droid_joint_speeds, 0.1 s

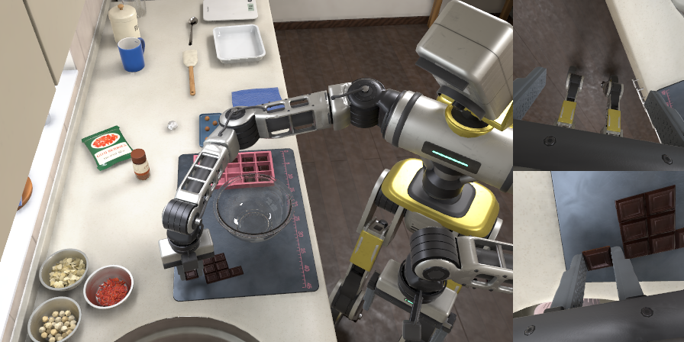R joints 70 54 -68 72 -103 91 -35, 515 -392 39, 0 0 -100, -78 63 0, 29. L joints 109 20 -91 83 -73 97 -116, 463 56 228, 0 0 -100, 0 -100 0, 110. Torso joints 398. Base. Camera 913 60 1011, -56 -38 -73, -56 83 0

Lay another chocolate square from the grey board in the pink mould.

[-0.17, 0.81, 0.14, 0.65, 0.22, 0.01, -0.02, 0.76, 0.00, 0.00, 0.00, 0.00, 0.00, 0.00, 0.01, 0.00, 0.000, 0.000, 0.000, 0.00]
